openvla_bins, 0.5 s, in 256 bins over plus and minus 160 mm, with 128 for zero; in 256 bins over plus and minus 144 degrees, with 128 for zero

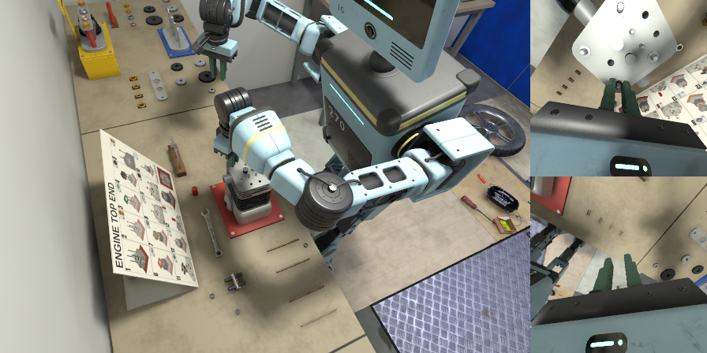R -150 -328 1016, -8 59 80, -93 -34 16, 21. L -92 -47 907, -8 58 81, -52 67 -53, 12. Base. Camera 920, 8 -59 -81

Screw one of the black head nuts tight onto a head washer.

128 128 128 128 128 128 49 128 128 128 123 161 174 0 128 128 128
